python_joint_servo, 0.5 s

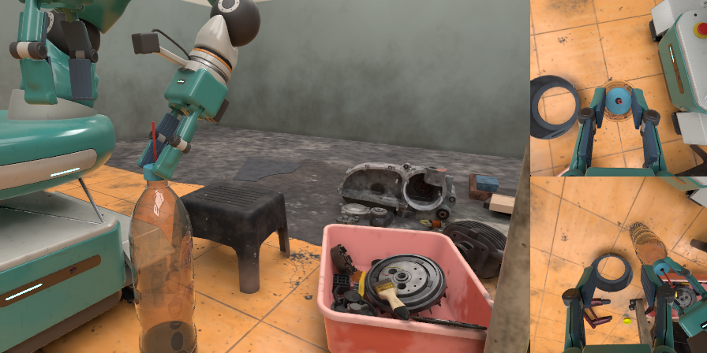R joints -25 35 100 -22 56 -168, 466 -45 472, 0 0 -100, -46 89 0, 56. L joints 0 44 103 22 43 -119, 471 63 375, -13 -56 -82, -97 23 0, 32. Torso joints 48. Camera 851 -244 487, -54 80 -27, 83 56 1
right.servo_j([-0.440, 0.614, 1.740, -0.386, 0.981, -2.928])
right.gripper.move(0.056)
left.servo_j([-0.006, 0.764, 1.805, 0.378, 0.744, -2.078])
left.gripper.move(0.032)
torso.move(0.048)

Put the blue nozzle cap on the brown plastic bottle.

left.servo_j([-0.005, 0.765, 1.804, 0.378, 0.745, -2.079])
left.gripper.move(0.048)
